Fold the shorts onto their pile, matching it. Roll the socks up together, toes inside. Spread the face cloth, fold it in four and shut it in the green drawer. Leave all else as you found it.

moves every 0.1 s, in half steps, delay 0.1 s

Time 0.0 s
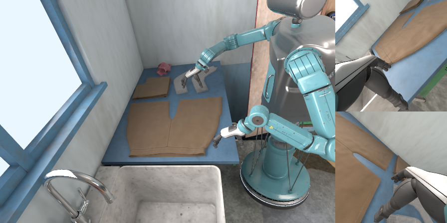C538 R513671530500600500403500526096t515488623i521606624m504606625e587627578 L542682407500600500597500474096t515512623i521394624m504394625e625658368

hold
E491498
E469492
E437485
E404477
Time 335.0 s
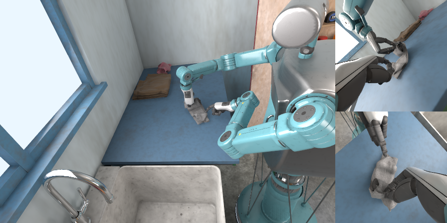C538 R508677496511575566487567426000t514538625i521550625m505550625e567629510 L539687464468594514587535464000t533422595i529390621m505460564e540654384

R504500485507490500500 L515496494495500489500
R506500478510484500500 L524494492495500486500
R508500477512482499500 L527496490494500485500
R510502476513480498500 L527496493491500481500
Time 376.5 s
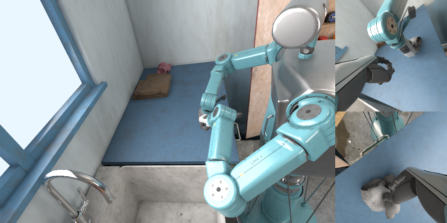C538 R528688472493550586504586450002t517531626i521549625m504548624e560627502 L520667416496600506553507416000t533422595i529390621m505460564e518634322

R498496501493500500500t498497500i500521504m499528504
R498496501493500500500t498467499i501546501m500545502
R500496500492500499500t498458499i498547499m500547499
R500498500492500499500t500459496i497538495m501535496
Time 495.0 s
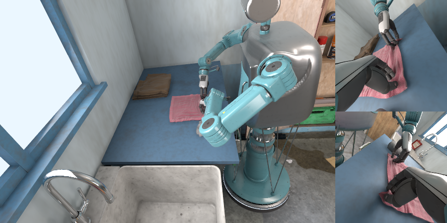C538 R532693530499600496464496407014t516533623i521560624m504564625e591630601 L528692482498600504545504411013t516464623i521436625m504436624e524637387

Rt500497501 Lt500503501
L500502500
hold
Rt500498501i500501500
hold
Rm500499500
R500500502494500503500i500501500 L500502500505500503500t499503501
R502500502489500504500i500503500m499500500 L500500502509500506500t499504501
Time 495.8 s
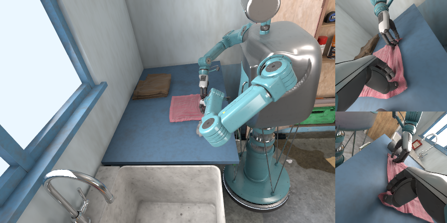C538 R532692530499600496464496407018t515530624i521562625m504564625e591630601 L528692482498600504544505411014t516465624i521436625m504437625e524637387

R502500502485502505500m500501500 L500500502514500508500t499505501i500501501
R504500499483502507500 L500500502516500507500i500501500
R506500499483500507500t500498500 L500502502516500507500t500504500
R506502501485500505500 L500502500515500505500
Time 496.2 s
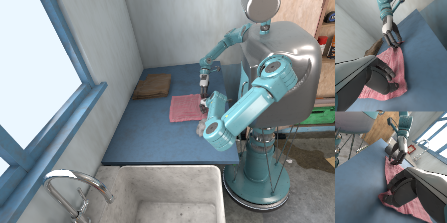C538 R533692530494599485464484408020t515530624i521565625m504565625e595628603 L527692483493599514544516412017t515469624i521437625m504437625e527639384

R506502501489500504500i500501501 L500502500511500504500
R510502500492500503500t500498501 L500502500509500504500e508504488
R514502499494500501500t501497501 L500502500
R516502499494500501500 L500502500505500503500
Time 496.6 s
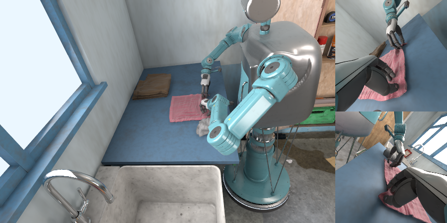C538 R534692530491597478464476410021t514530624i521566626m504565625e598626604 L527692483489597521543524413018t515470624i521437625m504437625e530641380

R516502499494500501500 L500504500507500503500
R516502499494500501500
R510502498t501496501 Lt501501501
Rt502496501 L500504500
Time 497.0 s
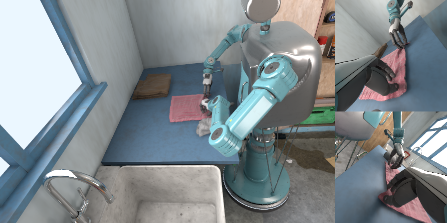C538 R537691530490596475465473411021t514529624i521566626m504565625e600624604 L528691483488596524543527414018t515470624i521437625m504437625e531642379

hold
hold
R502498500502500500500t502493501i500502500m500503500 L498498500t501505501i500497501m500497500
R502492498504500499500t502487501i500508500m500508500 L498492502498500498500t501512501i500491501m500491500
R502486498506500497500t501482500i500511500m500512500 L498486502493500497500t501520500i500486500m500486500
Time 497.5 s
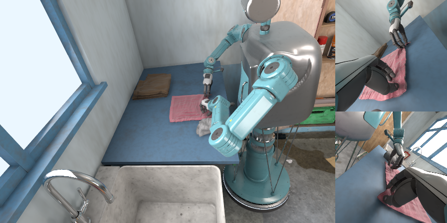C538 R538691530490596475465473410023t516528624i521566626m504566625e600624604 L527691483488596524543527414018t515469624i521436625m504436625e531642379

R500480498506502497500t500484499 L498480502493500497500t500519499
R496476499508508497500t499495499 L496476501493496495500t499509499
R490474500507516495500t499503500 L494472499493490495500t499499500
R484470503509522494500 L485470497491488496500
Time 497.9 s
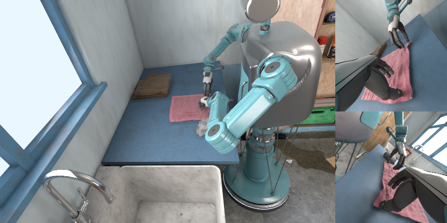C538 R537687530492598480462478410051t516510624i521577626m504577625e600622605 L527687483490598519545522413051t516489624i521423625m504423625e528639381

R476468504509524494500t499504500 L479468494491488496500t500496500
R469466506509524494500 L470466491491488494500
R465466506507522495500 L468466490491488494500
R465468508508520497500 L466468490493488495500
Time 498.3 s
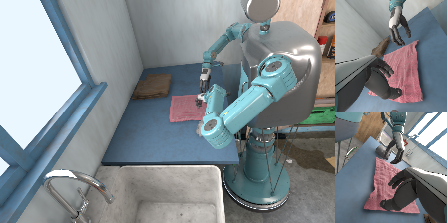C538 R533681531493599488447486417046t515516624i521577626m504578625e598620605 L523681482493599512553514416047t515484625i521422625m504422625e524634383

R467472508506518497500e479502498 L470472489493490497500
R480484504504510497500 L481482493
hold
R500500500
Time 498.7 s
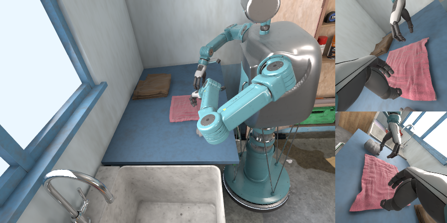C538 R526675533495600493437491423046t515516624i521577626m504578625e594621605 L517675479495600507559509420046t515484624i521422625m504422625e521628383

hold
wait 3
L500502500
hold
hold
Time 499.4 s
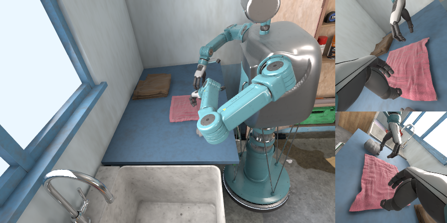C538 R526675533495600493437491423046t515516624i521577626m504578625e594621605 L517675479495600507559509420046t515484624i521422625m504422625e521629384

hold
R496504501500508500500t500495500i500505500m500505500 L496504501500492498500t500505500i500495500m500495500
R490508500500516500500 L492508501500484498500
R488510500500522498500 L490510502500482498500e499508514
R486510502502524498500 L490510500498480500500e499508514
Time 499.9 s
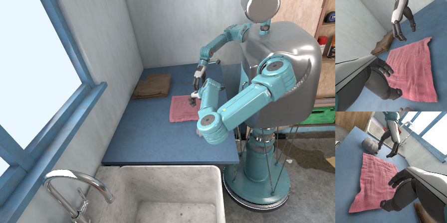C538 R525676533494600493432491427052t515513624i521580626m504581625e594622605 L516676480495600507563508423053t515487624i521419625m504419625e521630385

R486510501502524498500 L490512500498478500500e499512516
R484512501502526500500 L490512500500476498500
R484512501502528500500 L488512500500476498500
R484512501500528498500 L488512500498476498500
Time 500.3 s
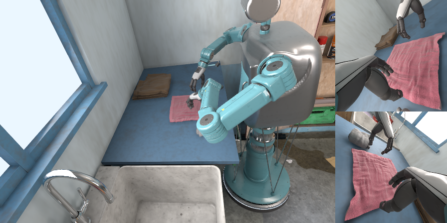C538 R522678533495600495420493441055t515512624i521582626m504582625e593626603 L514678479495600505575507434056t515488624i521418625m504418625e521632388

R484514501500530498500 L488514500498474498500
R482514503502530498500 L488514500500474498500
R482514501502530498500 L488514500500474498500
R482514501502530498500 L488514500498474498500
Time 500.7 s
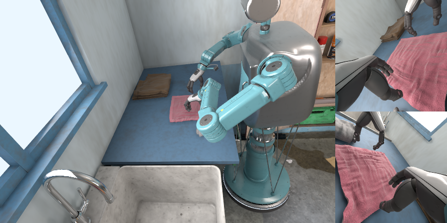C538 R519681533496600496409495460056t515512624i521582626m504582625e591633600 L511681479496600503586505449056t515488624i521418625m504418625e522636392

R484514501502530500500 L488514500498474498500
R484514501502528500500 L488512500500474500500
R484514501502526498500 L488512500500476500500e500508520
R484512501502526498500 L488514500498478498500
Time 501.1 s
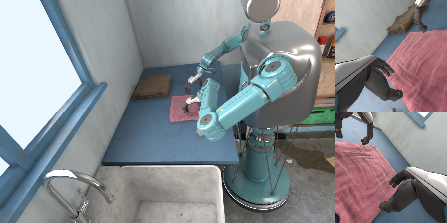C538 R515684534496600498402496481056t515512624i521582626m504582625e587640596 L508684479497600502594504467056t515488624i521418625m504418625e522640397

R484510501502526498500 L488512500498478498500
R486510501500524500500 L490510500500478498500
R488510500500522500500 L492510499500480500500
R490510502502518498500 L494508501500484500500
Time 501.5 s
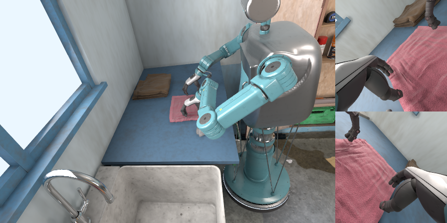C538 R511687534498600499400498500056t515512624i521582626m504582625e584646591 L506687479498600501599502484056t515488624i521418625m504418625e522642402

R494506501502510498500 L496506501
R498502500500504500500
L500500500500500500500
hold
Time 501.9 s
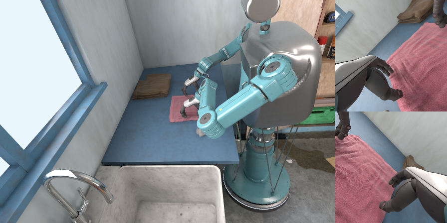C538 R510688534499600500400499509056t515512624i521582626m504582625e582649588 L505688479498600501600502491056t515488624i521418625m504418625e523643404

hold
R498508500 L498508502
R498516500 L499514504
R498518502 L499518504
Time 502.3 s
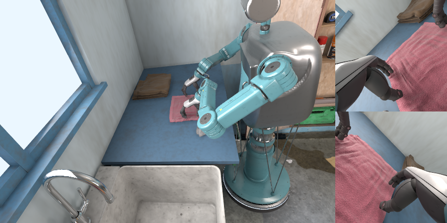C538 R510689534498600500400498509056t515512624i521582626m504582625e583649588 L505689480498600500600502491056t515488624i521418625m504418625e523643404

R496516503 L498516502
R498514500 L500514502
R500512500 L500512500
R500508500 L500508500
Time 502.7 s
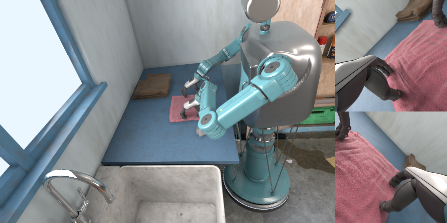C538 R510692534498600500400498509056t515512624i521582626m504582625e583650588 L505692480498600500600502491056t515488624i521418625m504418625e524645404

R500506500 L500506498
hold
L500506500
Ri500501499
hold
Rt500504500i500498499m500497500 Lt500496500i500503500m500503500
Rt500506500i500495500m500495500 Lt500494500i500505500m500505500
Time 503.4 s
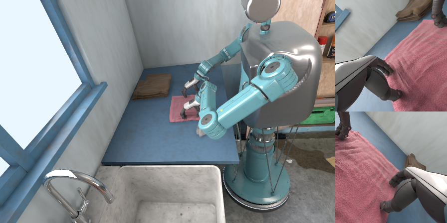C538 R509693534498600500400498509056t515511624i521582625m504582625e583650588 L505693480498600501600502491056t515489624i521418625m504418625e524645404

hold
Ri500495501m500495500 L500506498i500505500m500505500
Rt500504500i500495500m500495500 Lt501495500i500505500m500505500
Rt500504500m500495500 Lm500505500
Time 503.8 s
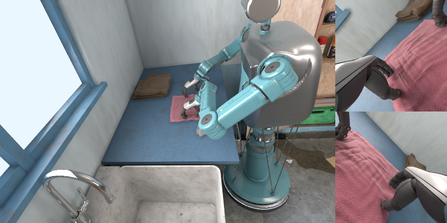C538 R510693534498600500400498509047t515515624i521577625m504577625e583650588 L505693480498600501600502491047t515485624i521423625m504423625e524645404

R500506500500500502500t500504500i500495500m500495500 Li500505500m500505500
Rt500504500i500496500m500495500 Lt500496500i500505500m500505500
Rt501505500i500496500m500495500 L500506498498500502500t500495500m500505500
Ri500495500m500495500 Li500505500m500505500
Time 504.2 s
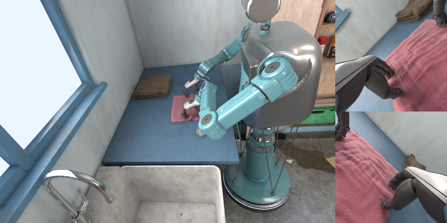C538 R510693534497600500400497509039t514517624i521571625m504571625e584650588 L505693480498600501600502491039t515483624i521428625m504429625e524645404

Rt501505500m500496500 Lt500495500i500505500m500505500
R500506500500500502500t501505500i500496500m500496500 Lt500495500m500505500
Rt500505500i500495500m500496500 L500506498500500502500t500495500i500505500m500505500
Rt500505500i500495500m500496500 Lt501494500i500505500m500505500
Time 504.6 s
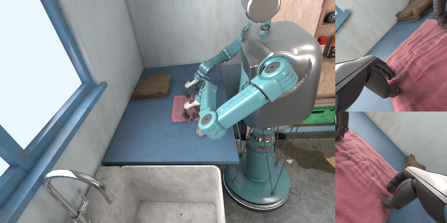C538 R510693534497600500400497509031t515521624i521567625m504566625e584650588 L505692480497600500600503491030t514479625i521433625m504435625e524645404

Rt500506500i500495500m500496500 Lt501494500i500505500m500505500
Ri500495500m500496500 Lt501494500i500505500m500505500
Rt501506500i500495500m500496500 Lt500494500i500505500m500505500
Rt501506500i500495500m500496500 L498508498t500494500i500505500m500505500
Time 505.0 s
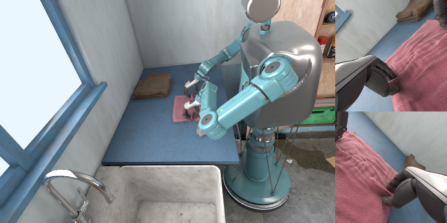C538 R510692534497600500400497509021t514525625i521561626m504561625e584650588 L505692480497600501600503491020t515475625i521439625m504441625e524645404

Rt501506500i500494500m500496500 Lt500494500i500505500m500505500
Rt500506500i500494500m500496500 Lt501494500i500506500m500505500
Rt500506500i500494500m500496501 Lt501493500i500506500m500505500
Rt500506499i500493499m500496500 Lt501493500i500506500m500505500
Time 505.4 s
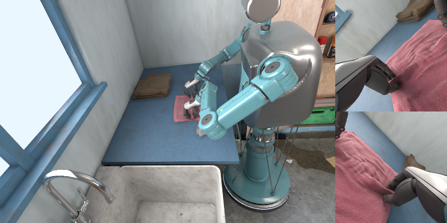C538 R510692534497600500400497509010t515531625i521555626m504556625e584650588 L505692480497600501600503491008t515469625i521445626m504447625e524645404

Rt500506500i500493499m500495500 Lt500493500i500507499m500505500
Rt500507500m500495500 Lt500497499i500507498m500506499
Rt500502500m500495500 Lt502481494i499512495m500506497
Rt500502499i500497499m500494499 Lt504466486i498521490m501511494
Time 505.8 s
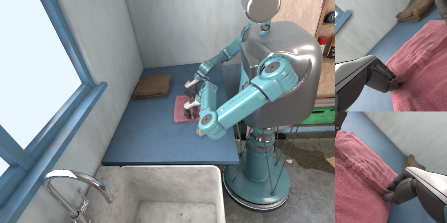C538 R509692534496600500400496509004t515532626i521551626m504553626e584650588 L505692480497600501600504491004t515468626i521450626m504450626e524645404

Rt501513496i499492497m500496498 Lt506455477i497527485m502514491
R502508502t503529490i498483493m500492495 Lt506455477
Rt505542481i496475487m501489493
Rt506545477i497473485m501487492
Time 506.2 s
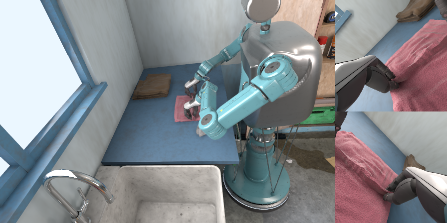C538 R510692534496600500400496509002t515533625i521550625m504550625e584650588 L505692480497600501600503491001t515466625i521450626m503452625e524645404

hold
hold
hold
hold
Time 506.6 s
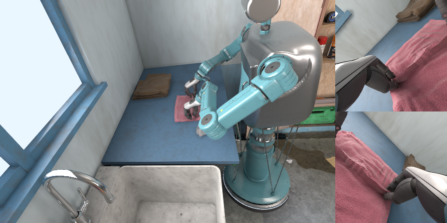C538 R510692534496600500400496509001t515534625i521550626m504550625e584650588 L505693480497600501599503491001t515466625i521449626m503452625e524645404

R500494502i496471484 L500494498
R500480502 L500480498e492488499
R498468502500500498500 L500470498500500498500e488482500
R500462502 L500462498
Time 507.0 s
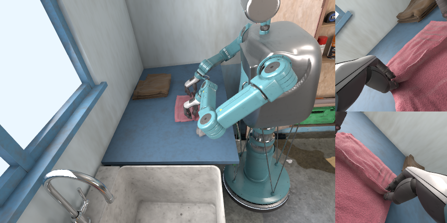C538 R510690535497600500400497509001t515534625i522550626m504550625e584650588 L505690480497600500600503491000t515466625i521449626m503452625e524644404

R500458502 L500458498500500498500
R502456500502500498500 L502456500
R502456500 L502456500500500498500
R502454500500500498500 L502454500
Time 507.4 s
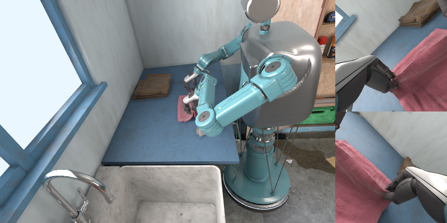C538 R510681535498600500400498509001t515534625i522550626m504550625e581647589 L505681480498600500600502491000t515466625i521449626m503452625e521641404

R504454499e481480507 L504454499500500498500
R504454499500500498500e481480506 L504454499
R504456499 L504456499498498498500e487474508
R504456499500500498500 L504458499e481464509
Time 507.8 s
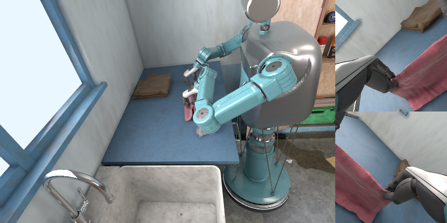C538 R511671535499600500400499509001t515534625i522550626m504550625e577644590 L506671480500600500600501491000t515466625i521449626m503452625e519637406

R504460499 L504458501500500498500e481458506
R502462500 L504460499e482454501
R504464499 L504464499e482452501
R504470499 L504472499e486456501
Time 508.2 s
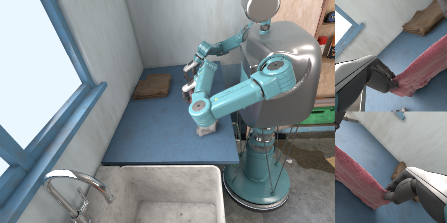C538 R512662535500600500400500509001t515534625i522550626m504550625e573641590 L507662479500600500600500491000t515466625i521449626m503452625e515628407

R502484500 L502484500e492472501
R500494500 L500494500
hold
hold
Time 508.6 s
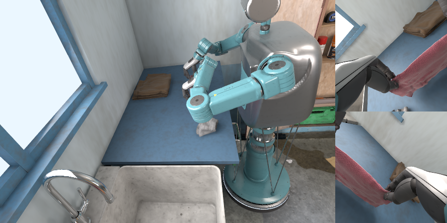C538 R512659534500600500400500509001t515534625i522550626m504550625e571640590 L507659479500600500600500491000t515466625i521449626m503452625e513622407

hold
hold
hold
hold
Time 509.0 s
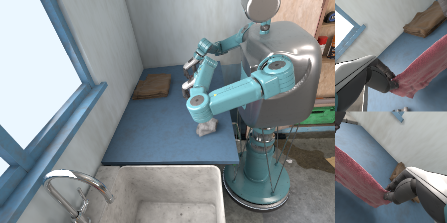C538 R512659534500600500400500509001t515534625i522550626m504550625e571640590 L507659479500600500600500491000t515466625i521449626m503452625e513622407

hold
hold
hold
hold
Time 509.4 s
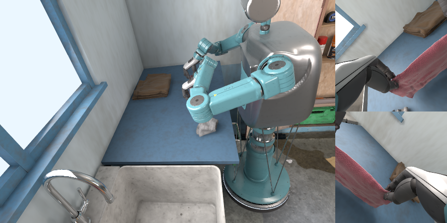C538 R512659534500600500400500509001t515534625i522550626m504550625e571640590 L507659479500600500600500491000t515466625i521449626m503452625e513622407

hold
hold
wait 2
R498502500
R492508501 L494508501
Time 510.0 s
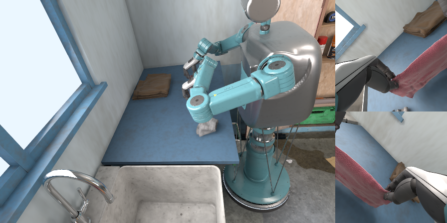C538 R512659534500600500400500509001t515534625i522550626m504550625e571640590 L507659479500600500600500491000t515466625i521449626m503452625e513622407

R486516502 L486516502e497490494
R482518503 L480520502e497486492
R478518504 L476516502e497486492
R474516503500500498500 L474514503500500498500
